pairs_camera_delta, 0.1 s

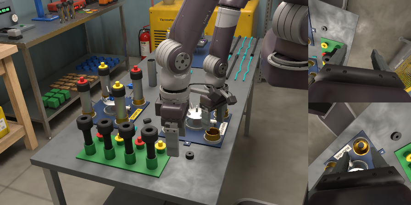R 214 74 1092, 6 87 48, -77 35 -53, 64. L 56 96 752, 6 87 49, -27 48 -83, 74. Base. Camera 681, -6 -87 -48

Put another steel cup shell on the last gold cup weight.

R: position x=+2 y=-55 z=+3 rotation rx=+0.2 ry=+1.8 rz=+0.9 | L: position x=+0 y=-1 z=+0 | base forward=+0 left=+0 turn_left=+0.0
